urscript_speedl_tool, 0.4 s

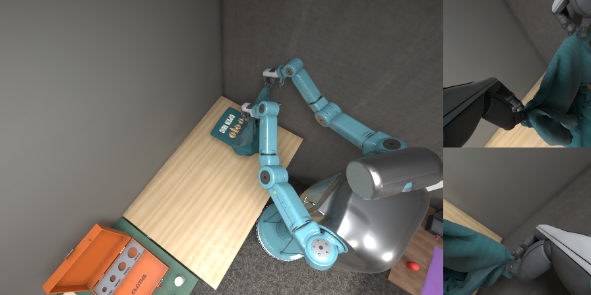R 236 972 833, 0 100 0, -72 0 69, 0, tips 15 28 124, 21 43 123, 4 44 124. L 119 962 614, 0 100 0, 71 0 -70, 0, tips 16 -35 124, 22 -49 125, 4 -46 125. Base. Camera 1385, -2 91 42, 100 2 0

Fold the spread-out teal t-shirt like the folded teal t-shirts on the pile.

speedl(in_tool([0.000, 0.000, 0.000, 0.00, 0.00, 0.00]), a=5) # right
rq_move(255) # right
set_thumb([0.000, 0.000, 0.000]) # right
set_index([0.000, 0.000, 0.000]) # right
set_middle([0.000, 0.000, 0.000]) # right
speedl(in_tool([0.000, 0.000, 0.000, 0.00, 0.00, 0.00]), a=5) # left
rq_move(255) # left
set_thumb([0.000, 0.000, 0.000]) # left
set_index([0.000, 0.000, 0.000]) # left
set_middle([0.000, 0.000, 0.000]) # left
set_base([-0.001, 0.000, -0.001])
